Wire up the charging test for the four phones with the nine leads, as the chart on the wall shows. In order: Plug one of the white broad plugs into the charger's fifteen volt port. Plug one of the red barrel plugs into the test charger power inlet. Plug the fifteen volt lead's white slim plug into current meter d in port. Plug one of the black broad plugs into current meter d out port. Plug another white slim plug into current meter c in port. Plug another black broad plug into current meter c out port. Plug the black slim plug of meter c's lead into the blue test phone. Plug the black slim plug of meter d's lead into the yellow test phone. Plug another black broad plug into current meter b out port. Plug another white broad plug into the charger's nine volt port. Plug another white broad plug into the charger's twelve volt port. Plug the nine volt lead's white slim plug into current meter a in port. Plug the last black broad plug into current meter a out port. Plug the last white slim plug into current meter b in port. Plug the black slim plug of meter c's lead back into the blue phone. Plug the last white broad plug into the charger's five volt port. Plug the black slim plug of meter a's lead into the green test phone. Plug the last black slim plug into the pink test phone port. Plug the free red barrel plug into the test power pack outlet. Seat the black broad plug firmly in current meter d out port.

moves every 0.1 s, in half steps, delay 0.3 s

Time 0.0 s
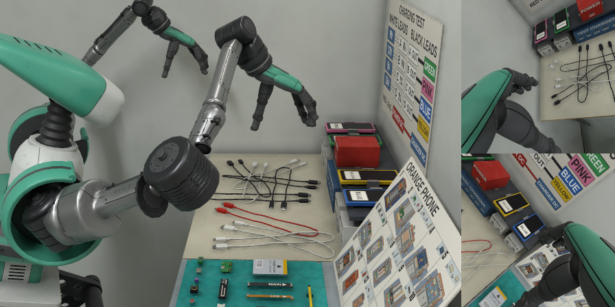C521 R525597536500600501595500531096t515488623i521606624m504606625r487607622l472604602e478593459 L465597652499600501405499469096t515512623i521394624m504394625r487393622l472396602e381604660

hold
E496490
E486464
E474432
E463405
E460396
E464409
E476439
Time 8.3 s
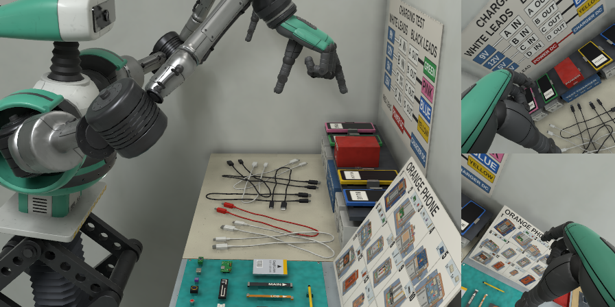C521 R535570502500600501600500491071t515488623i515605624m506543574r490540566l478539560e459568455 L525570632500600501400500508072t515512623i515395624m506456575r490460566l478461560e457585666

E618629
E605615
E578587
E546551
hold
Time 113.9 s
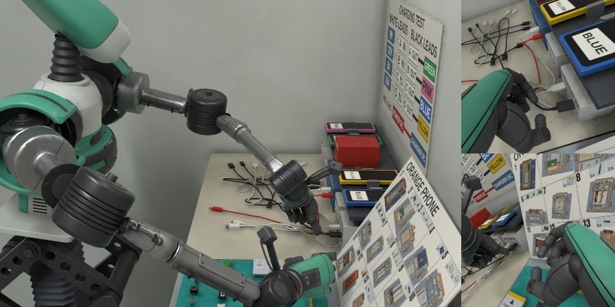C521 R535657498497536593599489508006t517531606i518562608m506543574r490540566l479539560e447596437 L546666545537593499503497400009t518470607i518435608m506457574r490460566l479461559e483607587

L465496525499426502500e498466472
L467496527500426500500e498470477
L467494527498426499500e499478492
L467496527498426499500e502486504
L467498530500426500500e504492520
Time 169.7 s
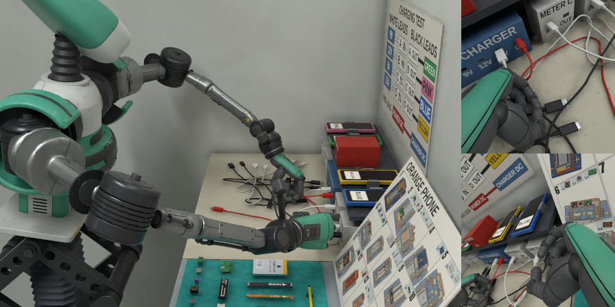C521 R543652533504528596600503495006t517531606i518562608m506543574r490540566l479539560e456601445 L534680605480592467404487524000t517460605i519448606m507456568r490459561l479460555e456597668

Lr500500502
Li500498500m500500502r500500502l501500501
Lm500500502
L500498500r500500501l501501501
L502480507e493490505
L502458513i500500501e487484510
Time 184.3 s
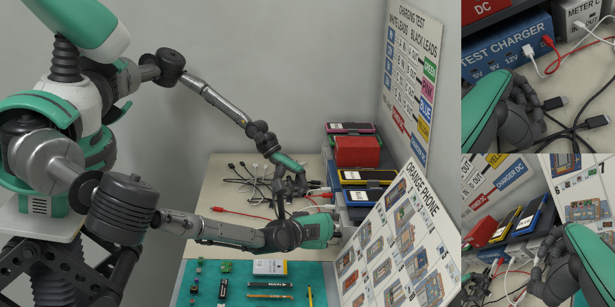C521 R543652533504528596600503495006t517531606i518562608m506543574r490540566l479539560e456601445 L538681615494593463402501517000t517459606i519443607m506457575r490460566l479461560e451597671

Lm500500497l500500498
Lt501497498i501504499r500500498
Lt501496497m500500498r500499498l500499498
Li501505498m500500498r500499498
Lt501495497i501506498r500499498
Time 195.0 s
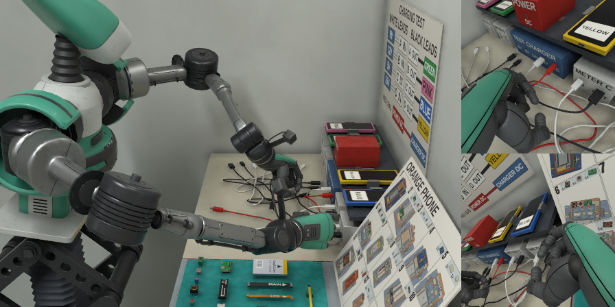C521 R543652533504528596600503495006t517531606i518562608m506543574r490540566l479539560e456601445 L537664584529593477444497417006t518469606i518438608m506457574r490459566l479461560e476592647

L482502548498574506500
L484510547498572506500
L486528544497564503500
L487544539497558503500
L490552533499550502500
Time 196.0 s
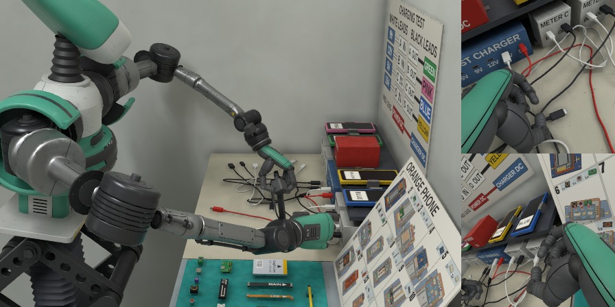C521 R543652533504528596600503495006t517531606i518562608m506543574r490540566l479539560e456601445 L527674605485592465402491520006t518469606i518438608m506457574r490459566l479461560e448594672

L496488502500492500500
L493476505500484500500
L492472506502484501500
L493476505502486501500
L496486502
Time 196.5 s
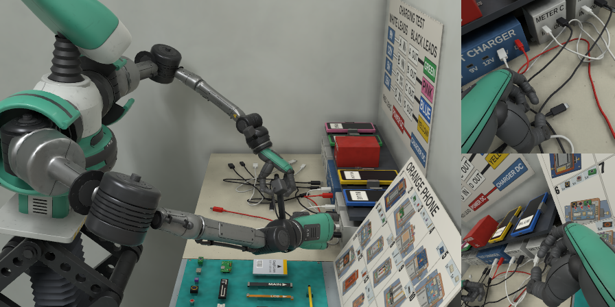C521 R543652533504528596600503495006t517531606i518562608m506543574r490540566l479539560e456601445 L527675606484592465403491522006t518469606i518438608m506457574r490459566l479461560e447595673

L499496502
L500500500500500500500
hold
hold
L496528471500504500500t500501500i500499500
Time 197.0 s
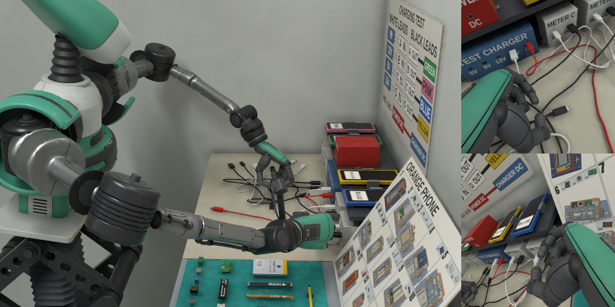C521 R543652533504528596600503495006t517531606i518562608m506543574r490540566l479539560e456601445 L526671607487593464401491512006t518469606i518438608m506457574r490459566l479461560e444594674

L493552447498508499500e546502477
L495550454498508499500
L498530477
L498520496500500500500
L499512504
L501506511
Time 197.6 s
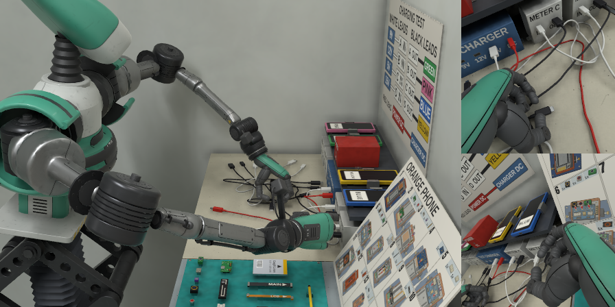C521 R543652533504528596600503495006t517531606i518562608m506543574r490540566l479539560e456601445 L525678599486592464402491516008t518470606i518437608m506457574r490459566l479461560e450595671

L501506517i499499501
L502504520e490510505
L500504521e485510508
L502504523
L502506523i499499501
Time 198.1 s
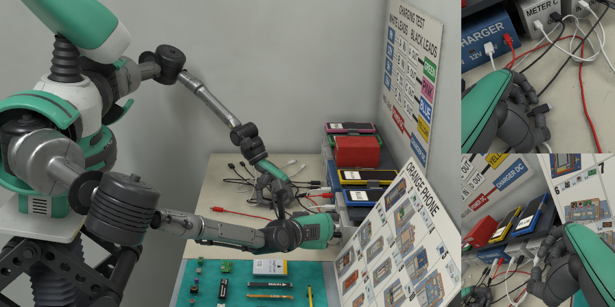C521 R543652533504528596600503495006t517531606i518562608m506543574r490540566l479539560e456601445 L525681599486592464402492517007t518470606i518437607m506457574r490459566l479461560e451595671

hold
L498510509
L498510506
Li498499501
hold
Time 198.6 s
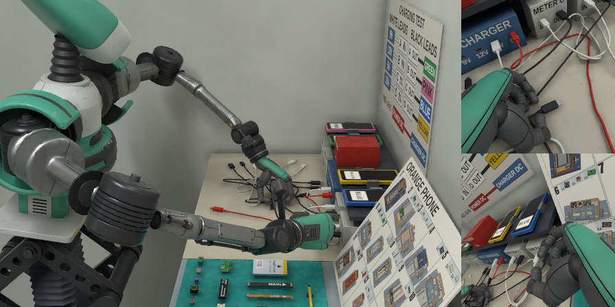C521 R543652533504528596600503495006t517531606i518562608m506543574r490540566l479539560e456601445 L526681603486592464402492517008t518470606i518436608m506457574r490459566l479461560e449597672

hold
hold
hold
L496504507i500500501
L496500507t500496499i501504499m500500499r500500499l500500499
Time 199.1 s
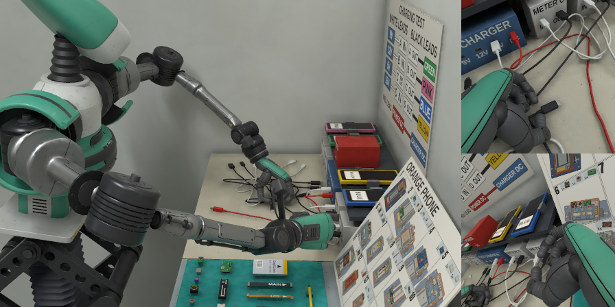C521 R543652533504528596600503495006t517531606i518562608m506543574r490540566l479539560e456601445 L526681603487592464402493517008t518470606i518436607m506457574r490459566l479461560e449597672

L498502509500498497500t499498500i500502500m500499500r500501500l501500500
L499502504499498492500t500497499i500503498m500500499r500500499
L499504502498500490500t501493497i501507497m500500497r500500497l500499498
L497506500498500490500t500501500i500501500m500500501r499500500l500499500
L498508499498500493500t500497499i500504499m500500499r500500499l500500499
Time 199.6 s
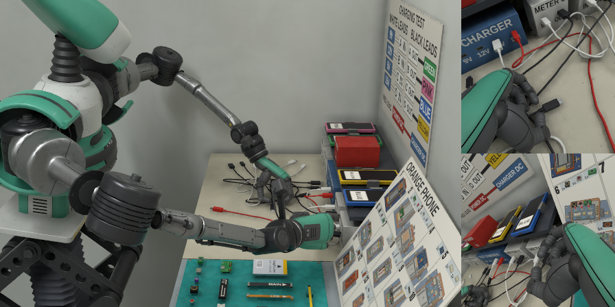C521 R543652533504528596600503495006t517531606i518562608m506543574r490540566l479539560e456601445 L525681604487593464402493516005t518467605i518438607m506456574r490460566l479461559e448597672

L500506500t499503502i499497502m500500502r500500502l500500501
Lt499503503i499497503
Li499496503l500500501
Li499496502m500500501
Li499496502
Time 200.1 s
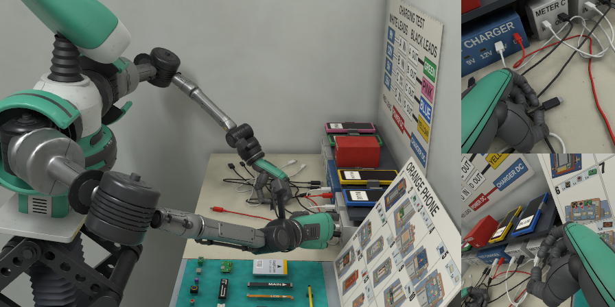C521 R543652533504528596600503495006t517531606i518562608m506543574r490540566l479539560e456601445 L525682604494593463401500516001t518465605i519442606m506456573r490460565l479461559e447598673

Lt499499501i500501501
Lt499496501i500504501
Lt500496500i501505500
Li501505500
Li501506499
Li500505500
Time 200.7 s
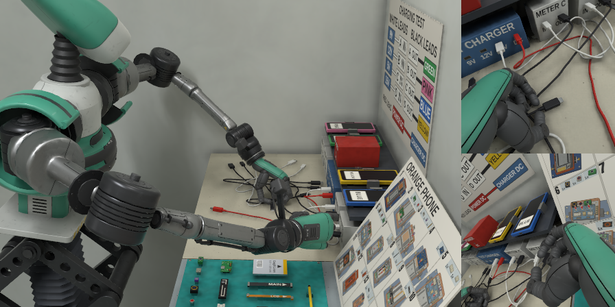C521 R543652533504528596600503495006t517531606i518562608m506543574r490540566l479539560e456601445 L526681604494593463401500516001t518465607i518441608m506457574r490460566l478461559e447598673

Lt499497500i500505500
Lt500498498i501503498
Lt501489494i503511493m500500497r500500498l500500498
Lt502482488i504517487r500500497l501500497
Lt502480488i504518487m500500497
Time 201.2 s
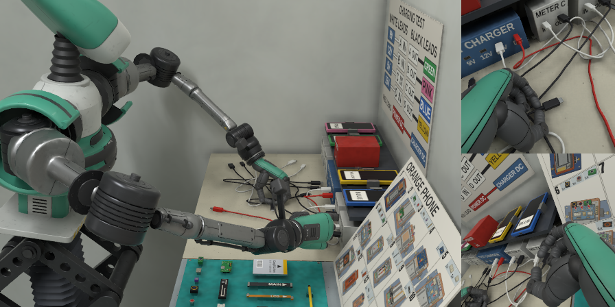C521 R543652533504528596600503495006t517531606i518562608m506543574r490540566l479539560e456601445 L526681603494593463401500516000t518464607i519446609m506457574r490460566l478461559e447598673

Lm500500497r500500497l501499497
Lm500500497r500500497
Lm500500497l500500498
Lm500500497r500500497l500500498
Lm500500497l500500498
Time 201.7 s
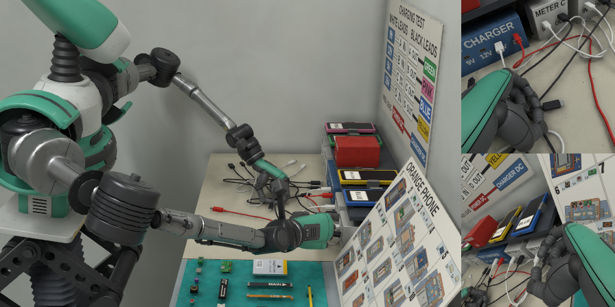C521 R543652533504528596600503495006t517531606i518562608m506543574r490540566l479539560e456601445 L525682603494593463401500516000t518462605i519449607m507457570r490460562l479460556e447598673

hold
Lm500500497r500499497l500499498
L500500500
hold
Lm500499499r499499499l500499499
hold
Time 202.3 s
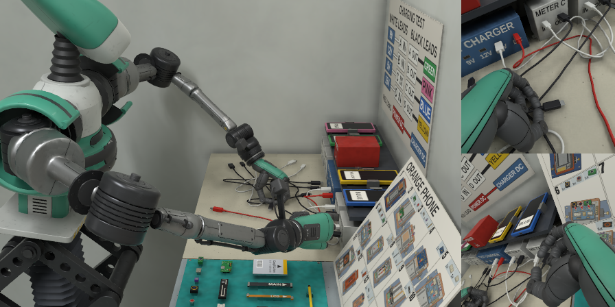C521 R543652533504528596600503495006t517531606i518562608m506543574r490540566l479539560e456601445 L525682603494593463401500516000t518462605i520449607m507456565r490459558l479459552e447598673

L500500500
Lm500499499r500498499
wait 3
Lt501487493i502511493m500501503r500501502l500501501
Lt500498498i500499498m500502507r500501504l501501503
Lt500506501i499490501m500501507r500504507l501503506
Lt499507502i498489501m500501508r500502508l501502507
Lt499508503i498490502
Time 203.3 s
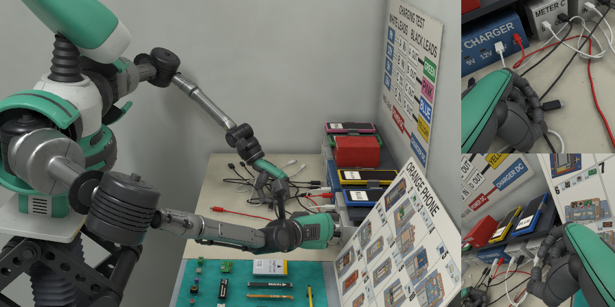C521 R543652533504528596600503495006t517531606i518562608m506543574r490540566l479539560e456601445 L525682603494593463401500516000t518462605i520448607m507455563r490457556l478458551e446598673

Lt499507502i498493501m500500504
Lt499506501i499495501l500500501
Lr500500501
hold
Li499500501
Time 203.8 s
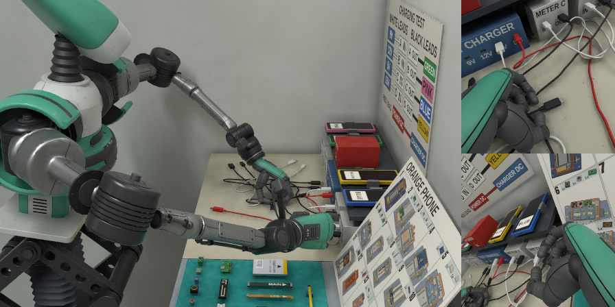C521 R543652533504528596600503495006t517531606i518562608m506543574r490540566l479539560e456601445 L526681603494593463401500516006t518468607i518437607m507457573r490460565l479461559e447598673

L497498500500494500500t500501501i500500501
L497494500500488500500i500501501
L500496500500490500500
Lt499500500i500502500
Lt499499499i500502499
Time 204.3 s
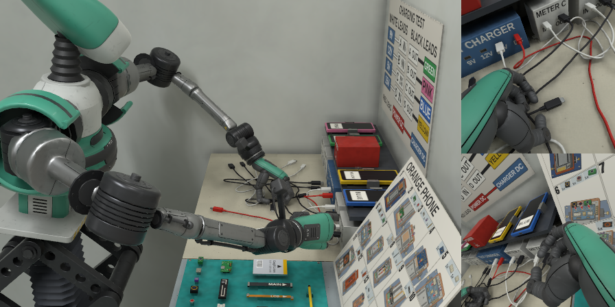C521 R543652533504528596600503495006t517531606i518562608m506543574r490540566l479539560e456601445 L525681603494593463401500515010t517471607i517435608m507457574r490460566l478461559e446598673

L500498500
Lt500498499
L498498499
L498498496
L500500494500502500500
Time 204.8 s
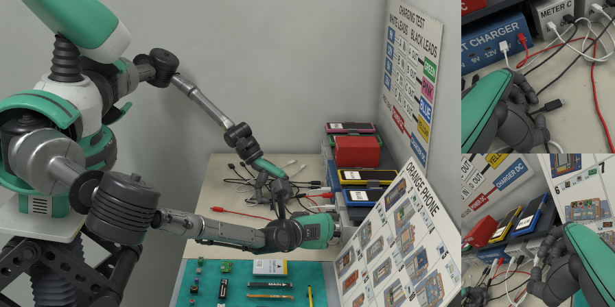C521 R543652533504528596600503495006t517531606i518562608m506543574r490540566l479539560e456601445 L525681603496593463401499511008t517470607i518437608m507457574r490460566l478461559e446598673

hold
hold
L500498500
Lt500501500
Lt501496500i501505500
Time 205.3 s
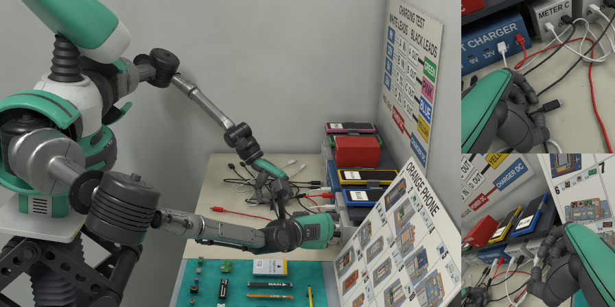C521 R543652533504528596600503495006t517531606i518562608m506543574r490540566l479539560e456601445 L525681603495593463401499511007t517469606i518437608m507457574r490460566l478461559e446598673

hold
Li501505500
Lt500497500i500505500
Li500505500
Lt500498500i501505500
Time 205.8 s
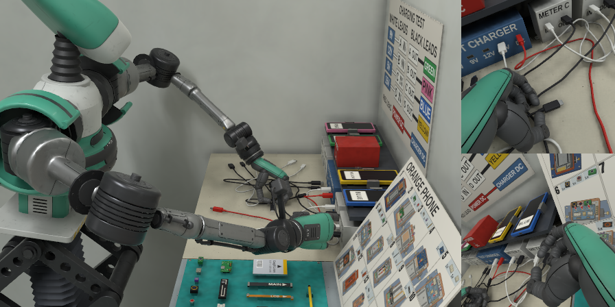C521 R543652533504528596600503495006t517531606i518562608m506543574r490540566l479539560e456601445 L525680603495593463401500511002t518466606i519441608m507457574r490460566l478461559e446598673

Lt500498500i501505499
Lt500497500i501505499
Lt500501500i500501500
Lt501492495i502508495m500500499r500500498l500500499
Lt502484490i503515489m500500497r500500497l501500497
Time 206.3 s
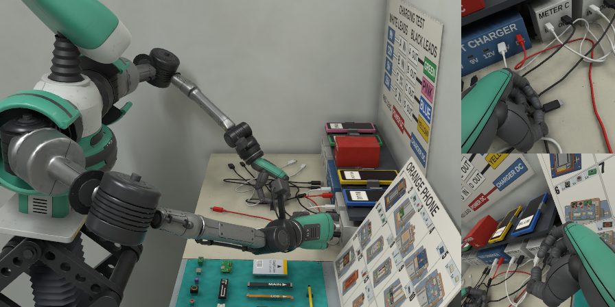C521 R543652533504528596600503495006t517531606i518562608m506543574r490540566l479539560e456601445 L525680603495593463401500511000t518463607i519448608m507457574r490460566l478461559e446598673

Lt502485491i502514490
Lt502487493m500500497r500500497
Lt503487493i502512492m500500497r500500497l501499498
Lt503486492i503513491m500500497l500500498
Lt503485491i503514490m500500497r500500497l500500498
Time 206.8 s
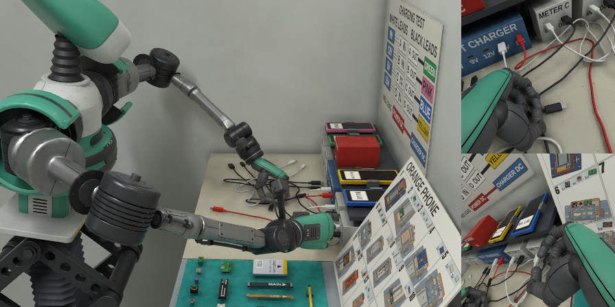C521 R543652533504528596600503495006t517531606i518562608m506543574r490540566l479539560e456601445 L525680603495593463401500511000t517460605i520451606m507456571r490460563l479461557e446598673

Lt503484490i503514489m500500497r500499497l500499498
Lt504483490i504515489m500500497
Lt504483489i504516488m500500497r500499498l500499499
Ll500499499
Lt503487492i502510491m500500501r500500501l500500501
Lt502498499i500498498r500500503l501502503
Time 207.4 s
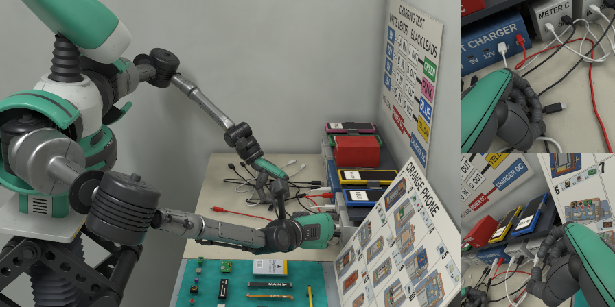C521 R543652533504528596600503495006t517531606i518562608m506543574r490540566l479539560e456601445 L525680603495593463401500511000t516460606i520451607m507456566r490459559l479460553e446598673

Lt501507501i498488501m499500507r500501504l501502506
Lt501509502i498487501l500501504
Lm500500503r500500502l500500503
Lt500506501m500500502r500500502
Lt500502499m500500502l500500502
Lt500500499r500500502
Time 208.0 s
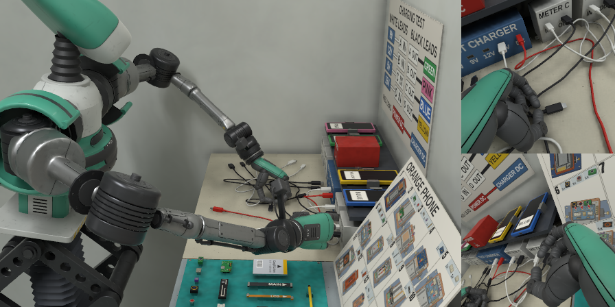C521 R543652533504528596600503495006t517531606i518562608m506543574r490540566l479539560e456601445 L525680603495593463401500511000t517464606i518442607m506457570r490460562l479461558e446598673

Lm500500502r500500502
L500496500r500500502
L500476506500500503500
L500454513501500508500
L501446514501500511500
L501452511502500510500
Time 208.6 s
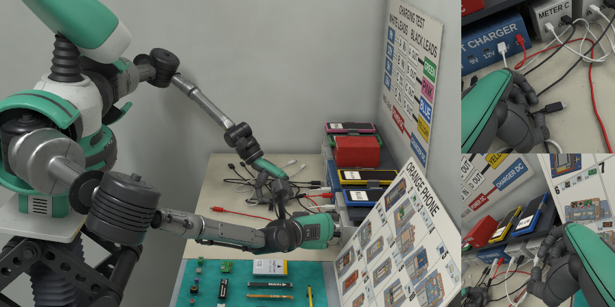C521 R543652533504528596600503495006t517531606i518562608m506543574r490540566l479539560e456601445 L525680603495593463401499511006t517468606i518437608m506457573r490460565l478461560e446598673

L499470507502500507500
hold
L500498500
hold
hold
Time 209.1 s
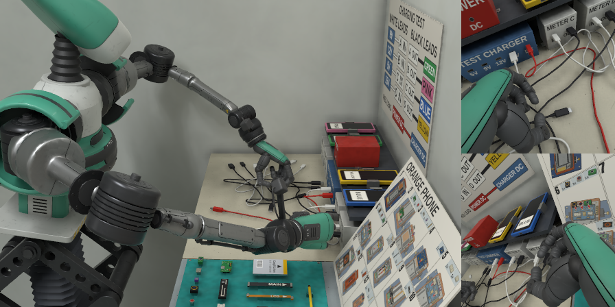C521 R543652533504528596600503495006t517531606i518562608m506543574r490540566l479539560e456601445 L525669606489593464401492511006t517468606i518437608m506457574r490460566l478461560e443595675

L501512496501504498500
L499528492503508500500
L499532492504510501500
L501526493504508501500
L500514494503506500500
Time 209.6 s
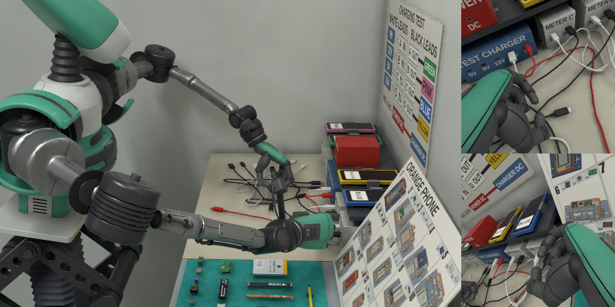C521 R543652533504528596600503495006t517531606i518562608m506543574r490540566l479539560e456601445 L525671605488593465401492513006t517468606i518437608m506457574r490460566l478461560e443595674

L498506499
hold
hold
L499510492
L497520485
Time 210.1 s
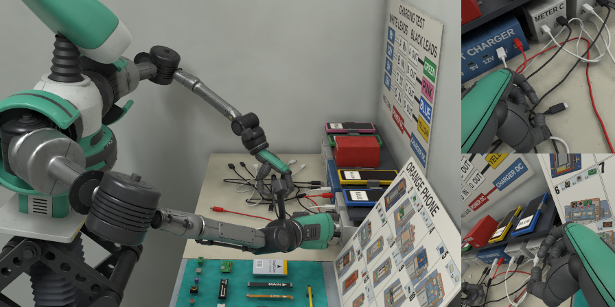C521 R543652533504528596600503495006t517531606i518562608m506543574r490540566l479539560e456601445 L525676604486594468402491518006t517468606i518437608m506457574r490460566l478461560e447596673

L496522489
L500518497
L500514500
L500508500
hold
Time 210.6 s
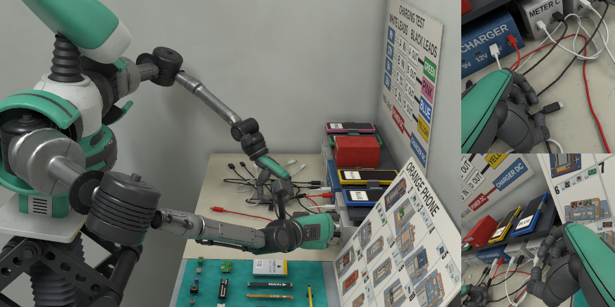C521 R543652533504528596600503495006t517531606i518562608m506543574r490540566l479539560e456601445 L525680602486594468402491518006t517468606i518437608m506457574r490460566l478461560e449597672

hold
Lt500498500i500502500
Lt500495500i500505500
hold
Li500505500
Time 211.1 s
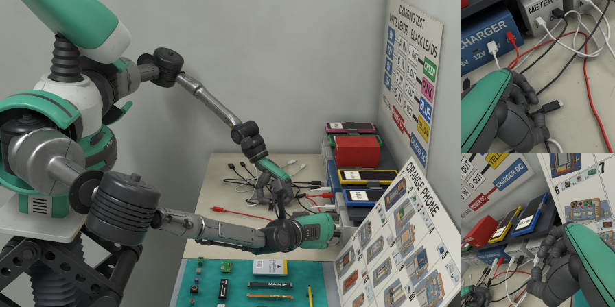C521 R543652533504528596600503495006t517531606i518562608m506543574r490540566l479539560e456601445 L525681602486594468402491518006t517468606i518438608m506457574r490460566l478461560e450597671

Li500505500
Lt500499500i500505500
Lt500499500i500505500
Lt500498500i501505499
Lt500502500i501505499
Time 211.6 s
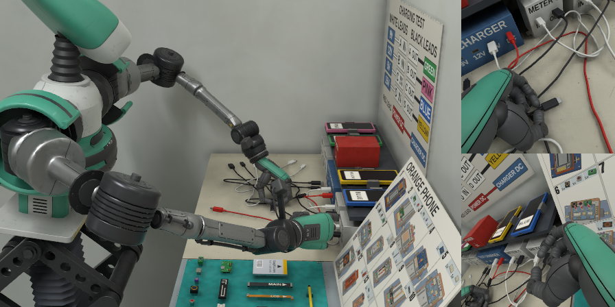C521 R543652533504528596600503495006t517531606i518562608m506543574r490540566l479539560e456601445 L525681602486594468402491518000t517463606i519444608m506457574r490460566l478461560e450597671

Lt501497498i501505497l500500499
Lt502488493i502511493m500500498r500500497l501500498
Lt502484491i503513491m500500497l501500497
L500500500m500500497
Lt502484491i503514491m500500497r500500497l501500497
